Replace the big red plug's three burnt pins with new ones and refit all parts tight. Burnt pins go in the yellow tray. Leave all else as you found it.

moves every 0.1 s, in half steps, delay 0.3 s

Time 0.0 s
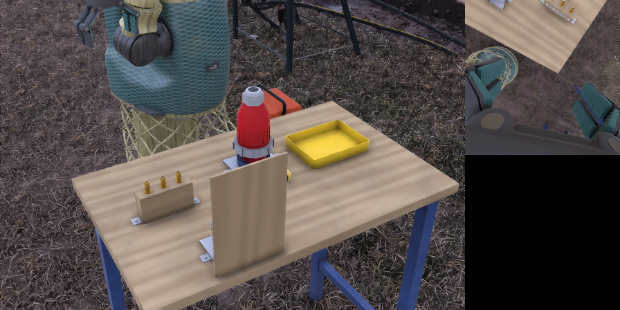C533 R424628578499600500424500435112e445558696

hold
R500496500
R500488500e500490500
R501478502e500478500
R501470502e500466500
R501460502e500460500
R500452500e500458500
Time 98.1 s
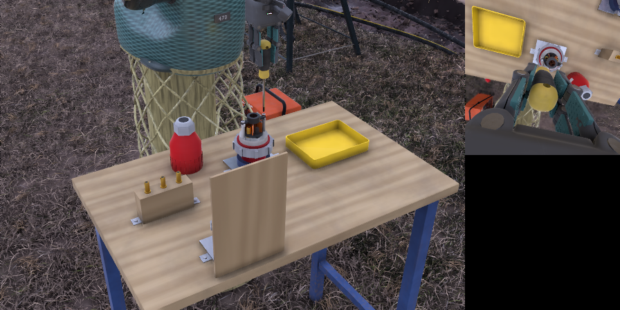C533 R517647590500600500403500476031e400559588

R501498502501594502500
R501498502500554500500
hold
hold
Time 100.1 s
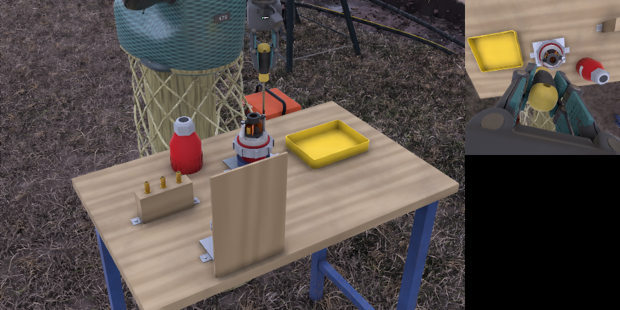C533 R517649590500600499403499475031e400562586

R500506500498392501500e495536480
R500506500498392501500
R502506499500392500500e496536482
R502506499500392500500
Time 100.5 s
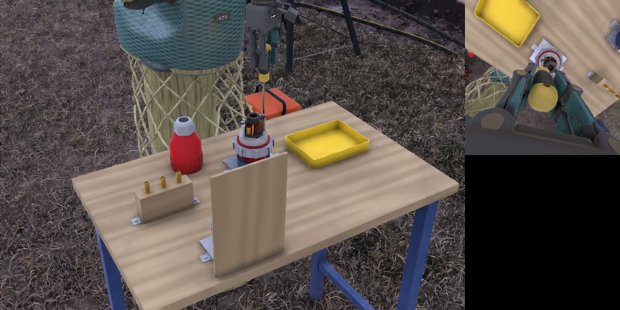C533 R517649590500600500443500418031e399568583

R500506500499392498500e498534486
R500506500497394499500
R502504499497396499500e499532487
R502504499500396500500
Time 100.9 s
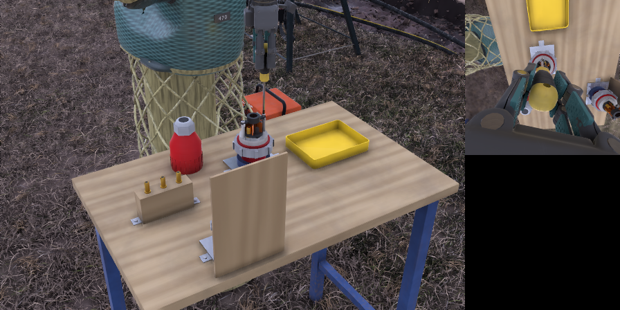C533 R518649590500600500529500404031e398577579

R502504499499396498500e497530488
R500504500499396498500
R500504500499398498500e500528489
R502504499499398498500
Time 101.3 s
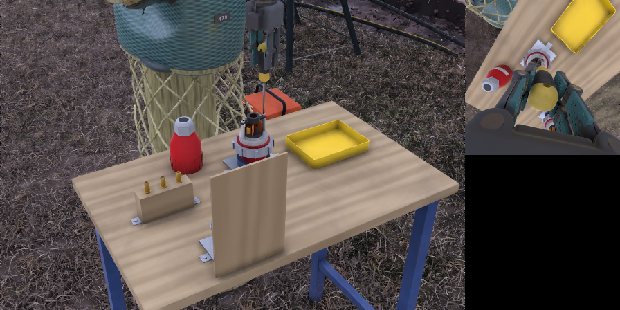C533 R518649590500600501588501453031e398583576

R502504499499416498500e501522493
R500504500499456498500
hold
hold
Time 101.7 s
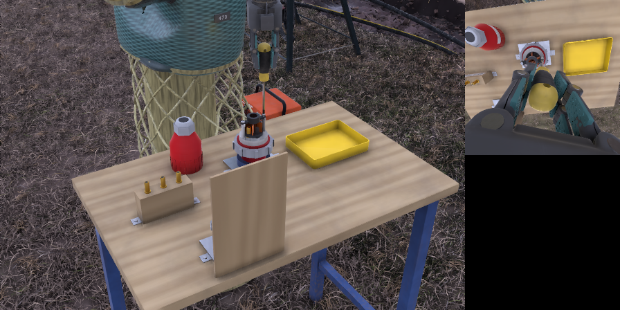C533 R518649590500600501597500526031e398588574

R503504501
R503502501498500501500
R503494501
R502486499500502500500
